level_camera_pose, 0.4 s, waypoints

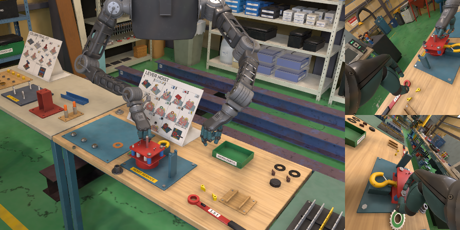R -112 863 1393, 0 100 0, 45 0 -89, 12, tips 18 29 106, 17 67 108, 7 43 67, -10 41 59. L 168 733 1178, 0 100 1, 93 -1 37, 17, tips 15 -25 125, 15 -70 125, 6 -43 74, -10 -40 66. Base. Camera 947, 1 46 89, 100 -2 0
R472716598500600500545500411012t500500500i500500500m500500500r500500500 L542683544500600501593499537017t500500500i500500500m500500500r500500500 B500500500

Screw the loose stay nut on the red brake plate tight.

R472716598501600500594499465012t499499500i500500499m499500506r501499506 L542683544501600500592499538017i500501500
